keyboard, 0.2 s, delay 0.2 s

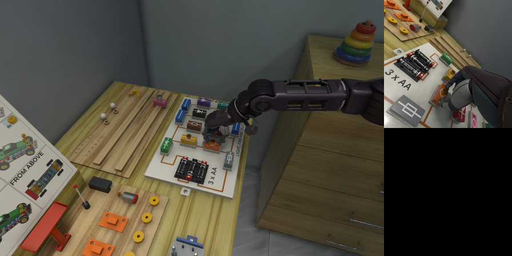R 73 512 475, -2 100 0, -96 -1 28, 13, tips 13 21 104, 13 58 105, 5 37 62, -8 34 55, -18 33 50. Base. Camera 568, 1 70 72, 100 -2 0

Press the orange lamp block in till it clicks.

> d2 r15 w6 k1 e4 j1 z10 thumb 1 10 0 index 0 1 0
